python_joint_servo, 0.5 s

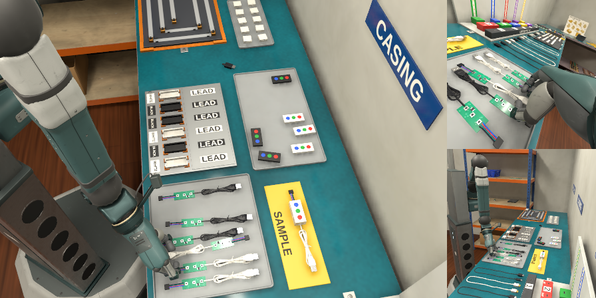R joints 104 53 124 -39 36, -26 -490 3, 30 -26 -92, -67 -75 0, 12, tips 18 28 107, 17 66 108, 6 43 74. Torso joints 682. Base. Camera -225 -731 846, 49 29 -82, 50 -87 -1
arm.servo_j([1.809, 0.923, 2.160, -0.689, 0.630])
arm.gripper.move(0.012)
arm.move_thumb(0.018, 0.028, 0.107)
arm.move_index(0.017, 0.066, 0.108)
arm.move_middle(0.006, 0.043, 0.074)
torso.move(0.682)
base.move(0.000, 0.000, 0.000)

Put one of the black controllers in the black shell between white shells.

arm.servo_j([1.808, 0.940, 2.160, -0.707, 0.632])
arm.gripper.move(0.010)
arm.move_thumb(0.017, 0.031, 0.107)
arm.move_index(0.018, 0.063, 0.108)
